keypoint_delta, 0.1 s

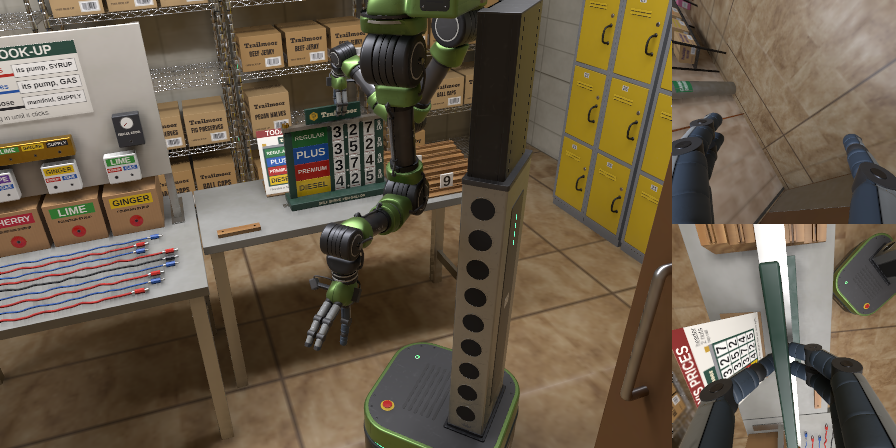R -24 662 2041, -2 100 -2, 28 -2 -96, 8, tips 0 -13 145, 12 11 146, -12 12 146. L -61 841 950, -31 81 -50, 42 59 69, 126, tips 0 75 145, 12 -74 147, -12 -74 147. Base. Camera 1760, -3 49 87, 100 6 0

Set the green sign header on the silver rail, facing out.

R501497501498500504500500495t500497500i500503500m500501500 L500500500 B500500500
